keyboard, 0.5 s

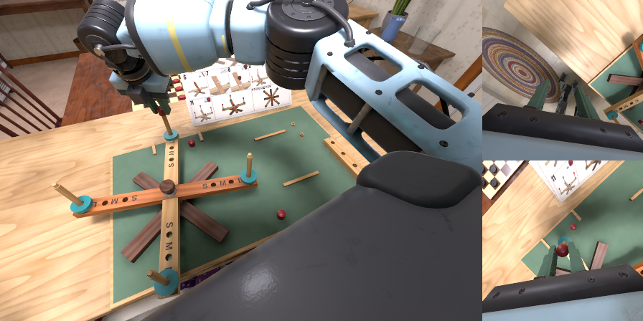R -211 322 432, 3 96 29, 99 1 -13, 22. L -405 289 -48, 1 100 1, 64 -1 77, 49. Base. Head -30 51. Camera 1312, 0 78 62, 100 0 0

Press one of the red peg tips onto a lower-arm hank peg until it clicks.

R> w1 z13
